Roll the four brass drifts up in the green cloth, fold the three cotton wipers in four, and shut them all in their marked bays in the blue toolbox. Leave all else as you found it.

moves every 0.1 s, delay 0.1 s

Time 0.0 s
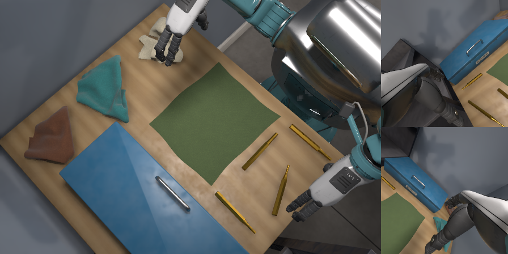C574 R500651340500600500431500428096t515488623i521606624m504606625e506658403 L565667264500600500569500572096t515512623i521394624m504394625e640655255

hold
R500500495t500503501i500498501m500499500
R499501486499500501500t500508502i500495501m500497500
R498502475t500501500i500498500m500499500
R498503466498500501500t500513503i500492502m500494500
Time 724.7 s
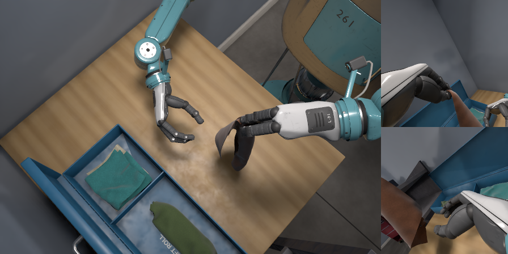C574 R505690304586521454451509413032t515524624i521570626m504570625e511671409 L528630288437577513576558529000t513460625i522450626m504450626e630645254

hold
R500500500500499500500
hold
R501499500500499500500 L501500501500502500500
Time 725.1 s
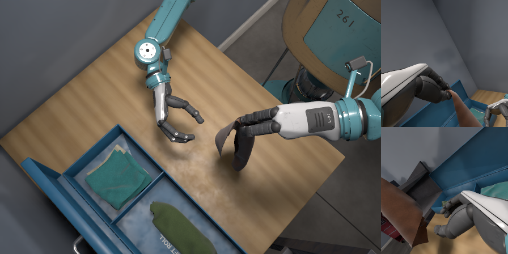C574 R505690304587521455452509413032t515524624i521570626m504570625e511671409 L528630288437577513576558529000t513460625i522450626m504450626e630645254

R502499500500499500500 L501500502500503500500
R502499501500498500500 L502500502500504500500
R502499501499498500500i500499500 L502500502500504500500
R502498501499497500500m500499500 L502500502501505500500
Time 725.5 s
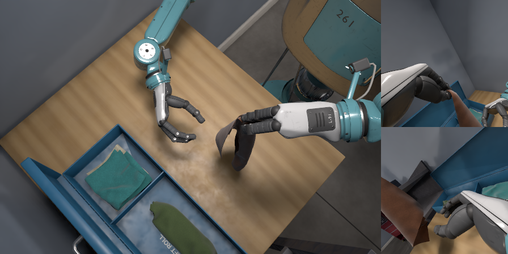C574 R506690304588520456454509412032t515524624i521570626m504570625e511671409 L529630289438577516578558525000t513460625i522450626m504450626e631645253

R503498502500497500500 L502500503500506500500
R503498502500496500500 L502500504500507500500
R503498502499496500500i500499500 L503500504500508499500
R503497502499496500500t500501500i501500500 L503500504500509499500
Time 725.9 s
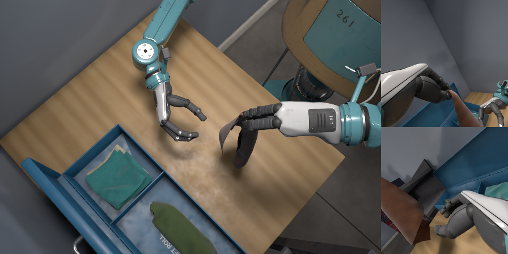C574 R507689305590520461459508409031t515524624i521569626m504569625e510670407 L530630291440577522580557518000t513460625i522450626m504450626e633644252

R504497502499495499500i501500500 L503500504500509500500
R505497502499495499500i500501500 L504500505501510501500
R505497502499495500500i500499500 L504500505501510500500
R505497503499494500500i499500500m500499500 L504500506500511500500
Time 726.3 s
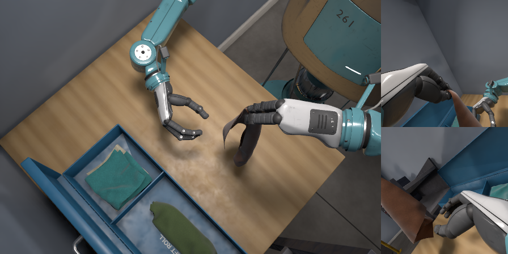C574 R510688306593519467465507406030t515524624i521569626m504569625e510670406 L531630293444577531582557506000t512460625i522450626m504450626e635643251

R505496503499494500500i500499500m500501500 L504500507500512500500
R505496502499494500500t500501500m500499500 L504500506500512500500
R505496502499494500500t500499500i500499500m500501500 L504500506500512500500
R506496503500494499500t500504499i500497499m500499500 L504500506500513500500
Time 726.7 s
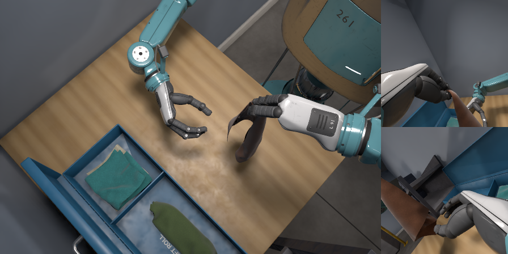C574 R512686308595519475474505404029t515525624i521568626m504569625e509670404 L533630296450577540582557492000t512460625i522450626m504450626e636641251

R506496503499493499500t500501500i500499500m500499500 L504499507500513500500
R506496503499493500500t500504500i500497500 L504499508500513500500
R506496503499493500500t500500501i500501500m500499500 L504500508500513500500
R506496503499493499500t500503500i500498500m500499500 L504501507500513500500
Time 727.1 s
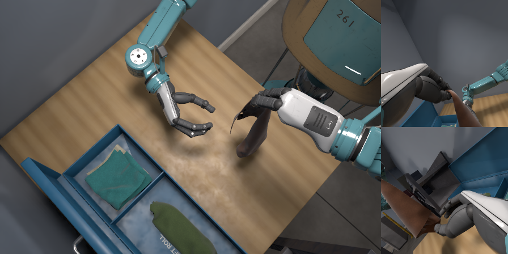C574 R515684310597518485484505401025t515527624i521566625m504568625e509669401 L535630299459577549578557476000t512459625i522450626m504449626e634642251

R506496503499493499500t500499500i500501500e496496495 L504500507500514500500
R506496503499493500500e496495495 L504499507500514500500
R505496503499494499500 L504499507500513500500
R506495503499494499500 L504500507500512500500
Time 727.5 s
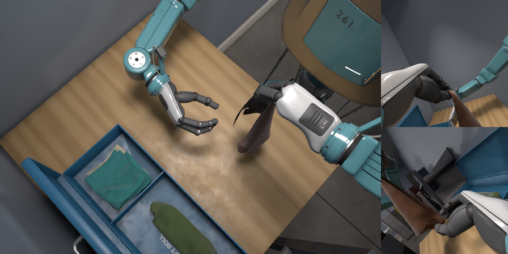C574 R517682311598516494493503400026t515527624i521567625m504567625e508667399 L538629303469577556572558461000t512459625i522450626m504449626e629644253

R506496503499493500500m500501500 L504501508500512500500
R505496503499494500500m500499500 L504500507500512500500
R505497503500494499500 L503500506500512500500
R506497503500494499500 L503500507500511500500
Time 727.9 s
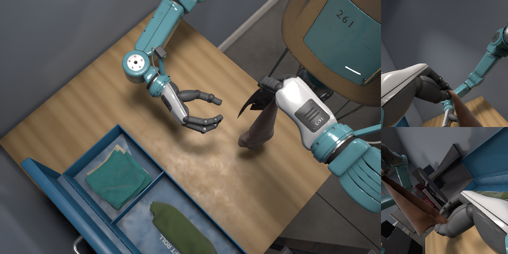C574 R519681313599516503503502400026t515526624i521567625m504567625e507667396 L540630306479577561564558449000t512459625i522450625m504449626e624644256

R505497502499494499500m500501500 L503500507500511499500
R505497502499495500500t500504499i500497499m500499500 L503500506500510499500
R505497502500495500500t500500501i500499500m500501500 L503500505500510500500e491495503
R504497502500495499500t500504500i500497500m500499500 L503500505500509500500
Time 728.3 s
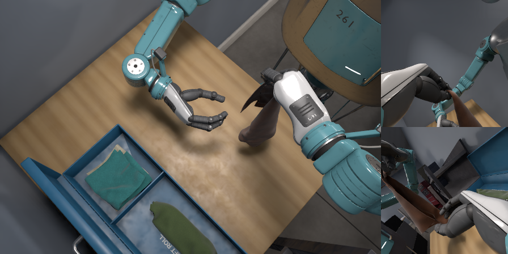C574 R522680314598515510510501401023t515528624i521565625m504567625e507666394 L541630308489577563555558440000t512459625i522450625m504449626e619643258

R504497502499496499500t500499500i500501500 L502500505500508500500
R503498502499497500500i500501500 L502500505500507500500
R503498502500497500500 L502499504500506500500
R503498501500497499500 L502499504500506500500
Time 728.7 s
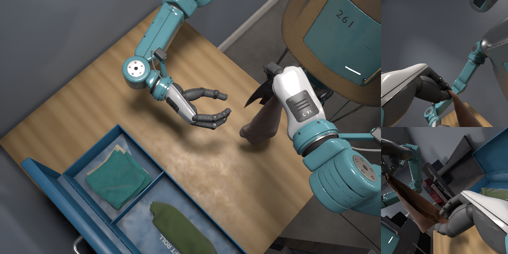C574 R523678315598514516516500401024t515528624i521566625m504566625e507666392 L543630311496576564549558434000t512459625i522451625m504449626e615642260

R503498501500497499500 L501500502500505500500
L501501502500504500500
R501499500500499500500 L501500502500503500500
R501499500500499500500
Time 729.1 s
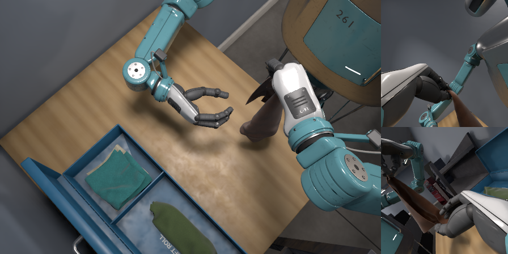C574 R524678316597514518519500402024t515527624i521566625m504566625e508666391 L543630312500576564544558432000t512459625i522451625m504449626e613642261

L500500501500501500500
hold
hold
hold
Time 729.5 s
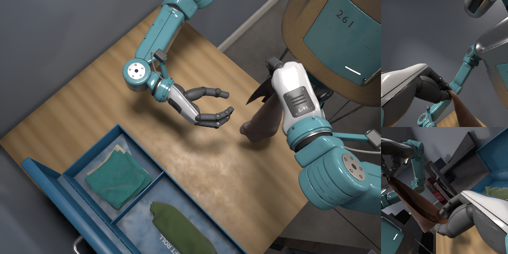C574 R524678316597514519519500402024t515527624i521566625m504566625e508666391 L543630312500576565544558431000t512459625i522451625m504449626e613642261

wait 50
R502500501
R504501501t500503500i500498500
R507502501500499500500t500501500i500499500
R511502502t500504500i500498500m500499500
R514502502t500499500i500500501
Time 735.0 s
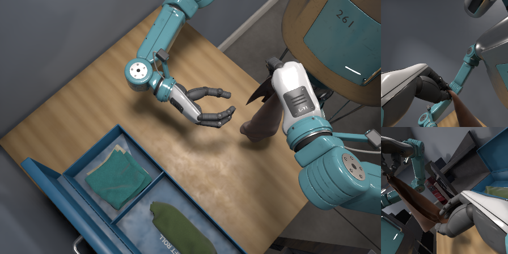C574 R526678316597514520520500402022t515529624i521565625m504566625e508667392 L543630312500576565544558431000t512459625i522451625m504449626e613642261

R515502503500500499500t500503500i500498500
R516502503t500499500i500501500
R516503503
R514503503500499499500i500501500
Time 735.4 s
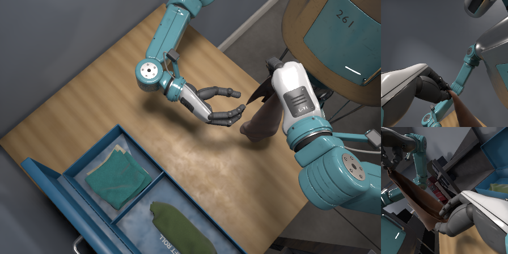C574 R533679317597513520520500402020t515530624i521564625m504565625e510670396 L543630312500576565544558431000t512459625i522451625m504449626e613642261

R512502502
R509501501
R505501501
R502501500
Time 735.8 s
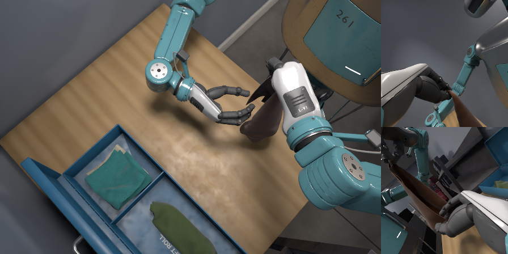C574 R538680318597512521521500402021t515529624i521565625m504565625e511671398 L543630312500576565544558431000t512459625i522451625m504449626e613642261

R501500500
hold
hold
Rt500502500i500497500m500498500
Rt500504500i500495500m500496500
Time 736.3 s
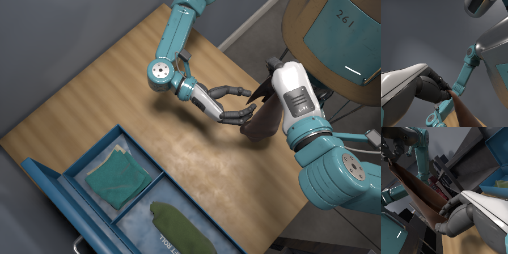C574 R538680318597512521521500402021t515529624i521564625m504565625e511671398 L543630312500576564544558431000t512459625i522451625m504449626e613642261

Ri500495500m500496500
Rt500503500i500495500m500496500
Rt500503500i500495500m500496500
Rt500503500i500495500m500496500
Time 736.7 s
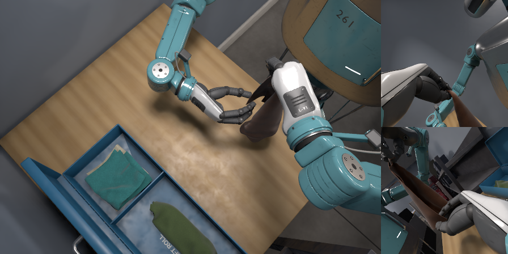C574 R538680318597512521521500402011t515533624i521558626m504560625e511671398 L543630312500576564544558431000t512459625i522451625m504449626e613642261

Rt500503500i500494500m500496500
Rt500503500i500494500m500496500
Rt500503500m500496500
Rt500503500m500495500
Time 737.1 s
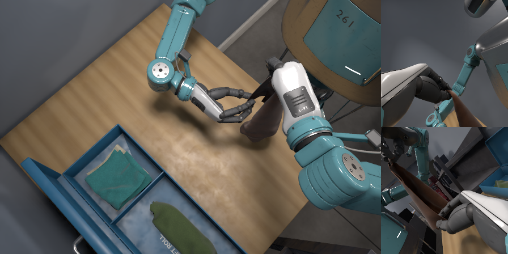C574 R538680318597512521521500402002t515537624i521552626m504555625e511671398 L543630312500576564544558431000t512459625i522451625m504449626e613642261

Rt500504500i500496499m500495500
Ri500495498m500495500
Rt500505500m500495500
Rm500495500
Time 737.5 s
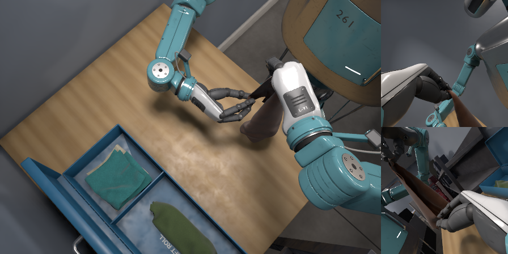C574 R538680318597512521521500402000t515537625i522551626m504550626e511671398 L543630312500576565544558431000t512459625i522451625m504449626e613642261

Rt501508498i499494498m500498499
Rt501515495i498490496m500496497
Rt502520492i498486494m500495496
Rt502519493i498487495
hold
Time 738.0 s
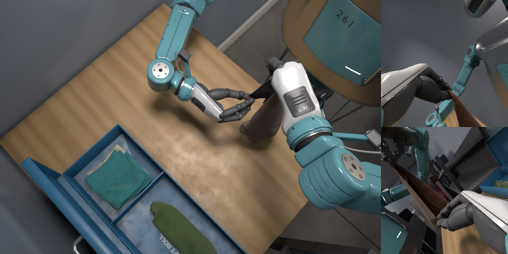C574 R538680318597512521521500402000t514539625i523549625m504549625e511671398 L543630312500576564544558431000t512459625i522451625m504449626e613642261

hold
Ri498488495m501495498
hold
Rt503518493
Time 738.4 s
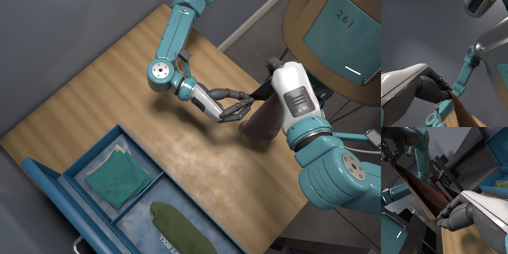C574 R538680318597512521521500402000t514539625i522548625m504549625e511671398 L543630312500576565544558431000t512459625i522451625m504449626e613642261

Rm501494497
Rt503519493
hold
hold
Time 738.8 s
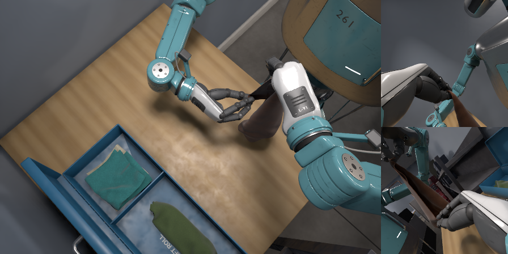C574 R538680318597512521521500402000t514539625i523547625m505548625e511671398 L543630312500576565544558431000t512459625i522451625m504449626e613642261

hold
hold
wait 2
L500500499500499500500
R499500499500502500500 L500500498500497500500
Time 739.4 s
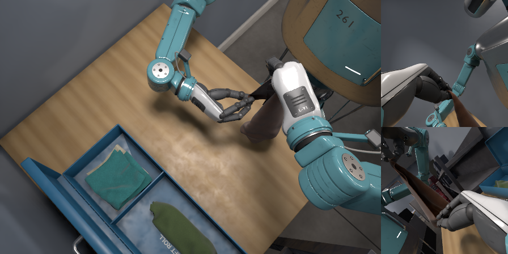C574 R538680318597512521521500402000t514539625i523547625m505548625e511671398 L543630312500576564544558431000t512459625i522451625m504449626e613642261

R499500498 L500500498500496500500
R499500498500503500500 L499500498500495500500
R498500498500504500500 L499500497499494500500
R497500497500505500500 L499500496499493500500
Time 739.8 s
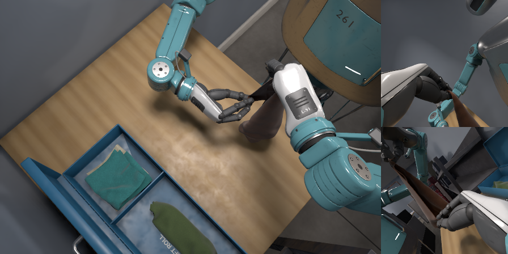C574 R537680317598512517517500402000t514539625i523547625m505548625e511672399 L543630311496577564548558434000t512459625i522451625m504449626e616643259

R497500497500505500500 L499500495500492500500
R497500496500506500500 L498500495500491500500
R497500496500506500500 L498501495500490500500
R496500496500507500500 L498501494499488500500
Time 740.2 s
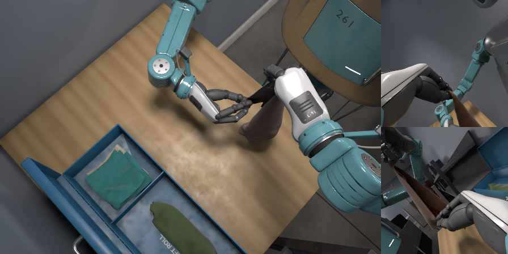C574 R536680315599512509509500400000t514539625i523547625m505548625e511672402 L542630309488577563556557440000t512459625i522451625m504449626e620644257

R495499495499508501500e499498509 L498501493499487500500
R495499495499508502500e498498510 L498500492499487500500
R495499496499508502500 L499501492500487500500
R493499496499509503500 L500501491500486500500
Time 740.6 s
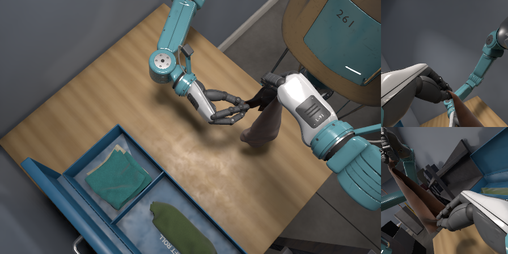C574 R534680313599514498498499400000t514539625i523547625m505548625e511672405 L541630306477578558566556451000t512459625i522450625m504450626e627644254

R492497496499509504500 L500502490499485500500
R492497496500510505500 L500502489499484500500e521493491
R491497496500510506500 L500503488499484500500
R490496496499510507500 L501503487499484499500
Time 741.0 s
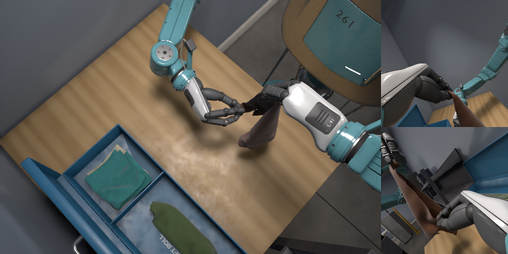C574 R531679311597520485485498401000t514539625i523547625m505548625e510671410 L540631301465578551576556467000t512459625i522450625m504450626e636642251

R490496496499510508500 L501503487499484499500
R490496496500510509500 L502503487499484500500
R489496496500511510500 L502503486499484500500
R489495496501511510500 L502504486500484499500
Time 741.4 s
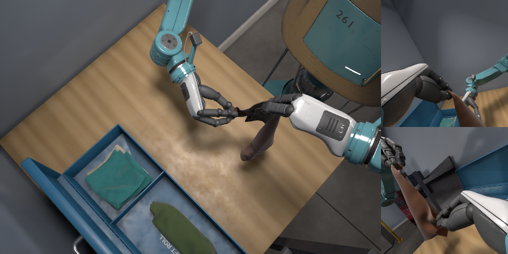C574 R526678308590532471471494405000t514539625i523547625m505548625e509668415 L540633295454579540582555484000t512459625i522450625m504450626e643640249

R489494497501510511500 L502505486500484499500
R488493497501510512500 L502505485499485499500
R489493496502510512500 L502505485499485499500
R489492496503510512500 L502506485499486499500
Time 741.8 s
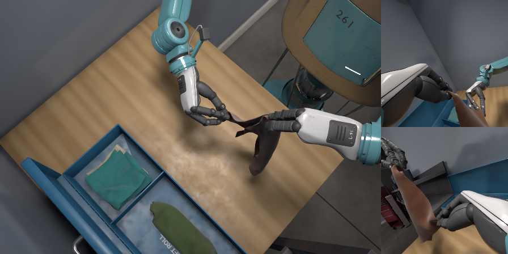C574 R521676306578547458458490410000t514539625i523547625m505548625e505661420 L541635288448580528584554503000t513459625i522450625m504450626e647640248

R489491496503510512500 L502507485499487500500
R489491496503509512500 L501507485500487500500
R489491496503509513500 L501507486500487499500
R490490495504509513500e494489496 L501508486499489499500
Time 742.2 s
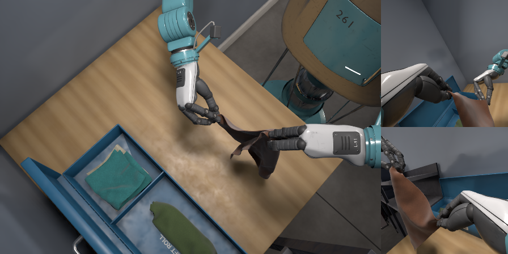C574 R515672304562561451448485416000t514539625i523547625m505547625e501655420 L541637281443581517582554519000t513459625i522450625m504450626e648643249

R490490495505509513500 L501509486499490499500
R490489494505508513500 L501509486499491499500
R491489494505507513500 L501510487500492499500
R491489494505507512500 L500510488500493499500
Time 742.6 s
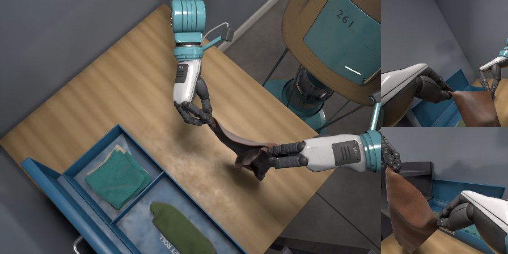C574 R511669302543575449441480421000t514539625i523547625m505547625e499652417 L542641275443582508579553530000t513459625i522450626m504450626e649645250

R492489494505507512500 L500510488500494499500
R493489494505506512500 L499510489499496499500
R494489494505505512500 L499509489499497499500
R494490493504504511500 L499509490500498499500
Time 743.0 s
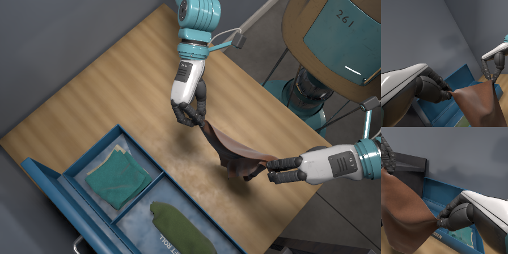C574 R506664300524584452438475426000t514539625i523547625m505547625e498651409 L541645270443582504578552536000t513459625i522450626m504450626e650647250

R494490493504503510500 L499510490500498499500
R495491494505503510500 L499510491
R496491494505503509500 L498509492
R497492494504502508500 L498508493500500499500
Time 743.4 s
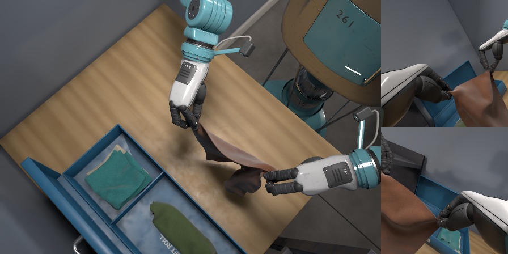C574 R504660297509590457439471427000t514539625i523547625m505547625e497649402 L541649266444583502577551538000t513459625i522450626m504450626e652649251

R497492494503502508500 L498507494
R497493495503503508500 L498506495
R499493496503502506500 L499506495
R499494496503502505500 L499505496e502498499
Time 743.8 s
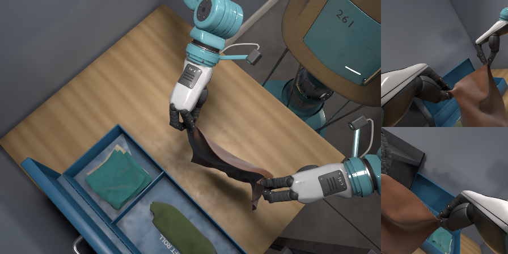C574 R502657295497592461439468427000t514539625i523547625m505547625e497647396 L540652263445583503578550538000t513459625i522450626m504450626e652649251

R499495496502502505500 L499505497
R499497497502501504500 L499504497
R499497498501501503500 L499503498500500499500
R499498499501501502500 L499502499
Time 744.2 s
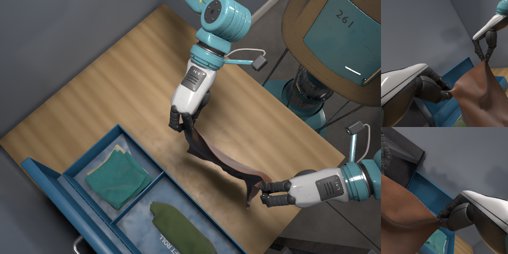C574 R501655294491593464440466428000t514539625i523547625m505547625e496646393 L540654262445583503578550538000t513459625i522450626m504450626e653649251

R499499499
hold
L500500500
hold
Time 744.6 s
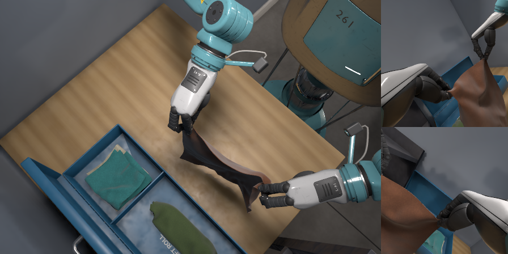C574 R501655293489593465440466428000t514539625i523547625m505547625e496645392 L539655262445584502578550538000t513459625i522450626m504450626e652649251

hold
hold
hold
hold
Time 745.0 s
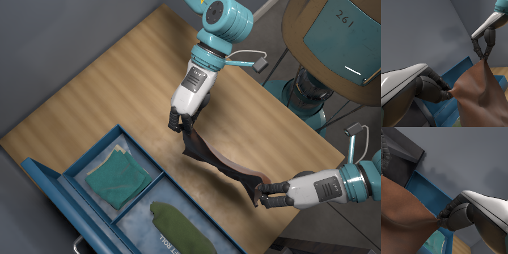C574 R501655293489593465440466428000t514539625i523547625m505547625e496645392 L539655262445584502578550538000t513459625i522450626m504450626e652649251

hold
hold
hold
hold
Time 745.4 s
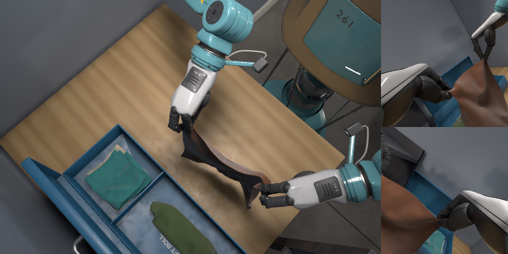C574 R501655293489593465440466428000t514539625i523547625m505547625e496645392 L539655262445584502578550538000t513459625i522450626m504450626e652649251

hold
hold
hold
hold
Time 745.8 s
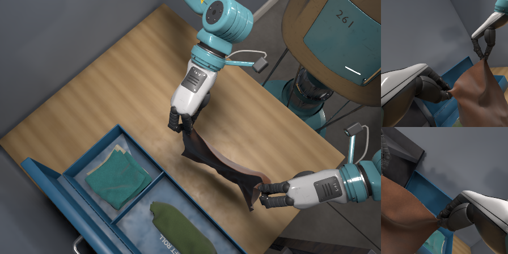C574 R501655293489593465440466428000t514539625i523547625m505547625e496645392 L539655262445584502578550538000t513459625i522450626m504450626e652649251

hold
hold
hold
hold
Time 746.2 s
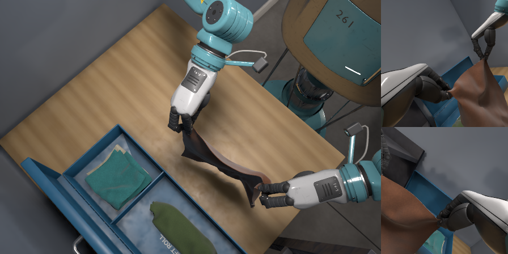C574 R501655293489593465440466428000t514539625i523547625m505547625e496645392 L539655262445584502578550538000t513459625i522450626m504450626e652649251

hold
hold
hold
hold
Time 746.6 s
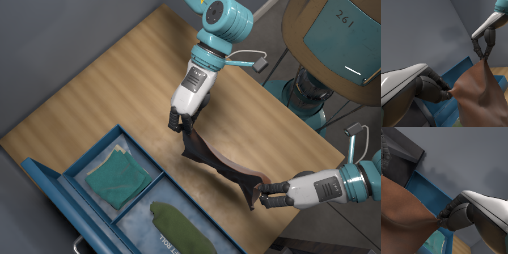C574 R501655293489593465440466428000t514539625i523547625m505547625e496645392 L539655262445584502578550538000t513459625i522450626m504450626e652649251

hold
hold
hold
hold
